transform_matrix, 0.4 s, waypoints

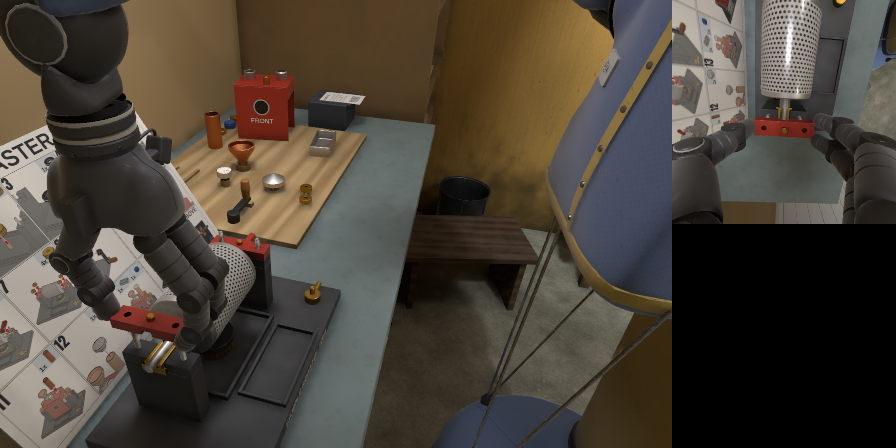R 651 375 968, -1 -1 -100, -100 9 1, 74, tips 0 -49 177, 15 48 178, -15 48 178. Camera 420 673 1293, 13 -83 -55, -98 -18 3
matrix: -0.089 -0.996 -0.015 0.651 -0.996 0.089 -0.008 0.375 0.009 0.014 -1.000 0.968; gripper: 0.074; thumb: 0.000 -0.049 0.177; index: 0.015 0.048 0.178; middle: -0.015 0.048 0.178

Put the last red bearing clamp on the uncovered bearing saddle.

matrix: -0.089 -0.996 -0.013 0.650 -0.996 0.089 -0.006 0.375 0.007 0.013 -1.000 0.965; gripper: 0.059; thumb: 0.000 -0.041 0.176; index: 0.015 0.042 0.178; middle: -0.015 0.041 0.177
